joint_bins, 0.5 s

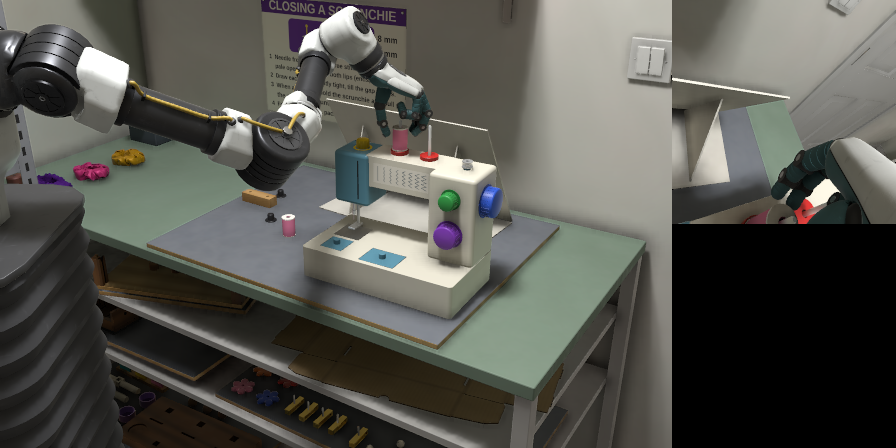R joints 26 56 84 19 -96 61, 428 -661 1106, 1 0 -100, 25 -97 1, 39, tips 15 20 124, 24 74 125, 6 74 125, -10 40 66, -21 39 60. Torso joints 431. Base. Camera -1001 -657 1570, 90 8 -42, 8 -100 -2

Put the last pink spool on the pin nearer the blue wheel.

150 122 132 116 112 116 107 128 128 128 128 128 128 128 128 128 128 128 128 128 128 128 128 128 128 128
